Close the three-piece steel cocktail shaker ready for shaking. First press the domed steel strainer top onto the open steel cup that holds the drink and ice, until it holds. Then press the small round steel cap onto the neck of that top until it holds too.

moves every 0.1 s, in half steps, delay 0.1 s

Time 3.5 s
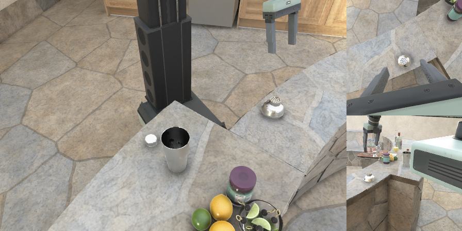C546 R585621440516594472415499448080e561558479

R512498504
hold
hold
hold
R500502500
R500510500e500510502
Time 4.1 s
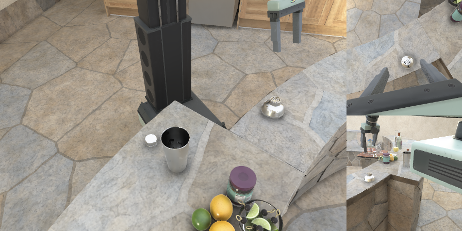C546 R587621440517594472415500448080e561558480

R500520500e500522502
R500530500e500532502
R500540500e500538500
R500548500e502544498
R500556500e504544494
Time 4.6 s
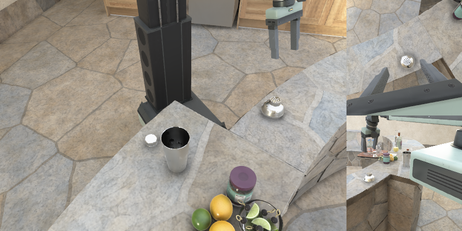C546 R587630440517594472415500448080e562567480

R500558500e504544494
R500554500e502544498
R500554500496500498500e500544500
R500552500e500544500
R500552500e500544500
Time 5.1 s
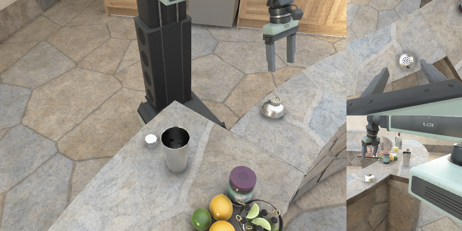C546 R587643440517595473415500448080e562580479

R500552500e500544500
R500556500e502544498
R500556500e500544498
R500554500e500544500
R500552500e498544502
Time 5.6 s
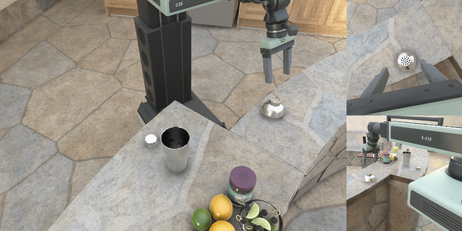C546 R587656440517595473415500448080e562592479

R500554500e500544500
R500554500e500544500
R500552500e500544500
R500552500e500544500
R500554500e500544500
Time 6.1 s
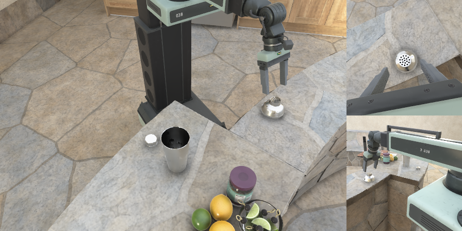C546 R587668440517595472415500448080e562605479

R500552500e500544500
R500548502e498544504
R498538502e496542506
R500526500e496528504
hold
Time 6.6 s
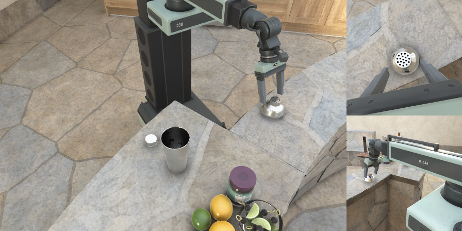C546 R587679440517594471415500448080e561616480

hold
hold
hold
R500500498
R504500490
R508500480498500498500
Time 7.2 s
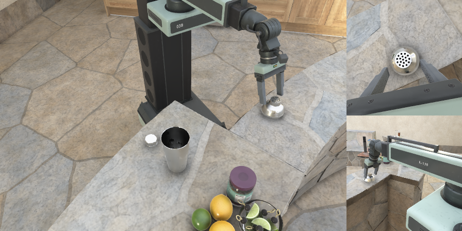C546 R587679440517594471415500448080e562616480

R512498476
R510498480
R506498490
hold
R500498500498500500460
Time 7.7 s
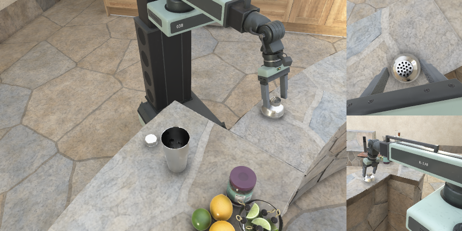C546 R589679435518594471415500448080e563616476

R500500500498500500460
R500500500500500500460
R500500500500500500470
hold
R500500500
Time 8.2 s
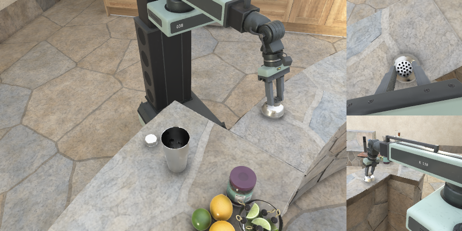C546 R589678435518594470415500448040e563616476

hold
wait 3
R500498500
R500488500e500488500
R500474500e500474500
R500462500e500462500
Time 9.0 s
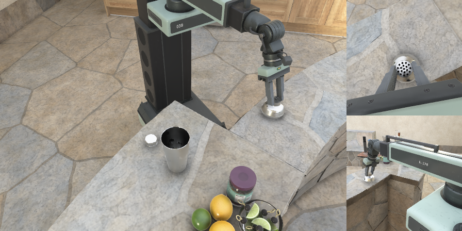C546 R589677435518594470415500448038e563613476

R500452500e498458504
R500442500e494456508
R500444500e496456506
R500444500e498456504
R500446500e498456502
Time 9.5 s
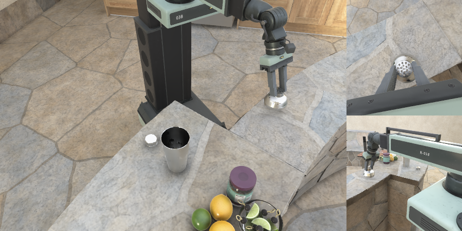C546 R589666435519593469415500448038e563603477

R500446502e498456502
R500444500e498456502
R500446500e500456500
R500448500e500456500
R500446500e500456500
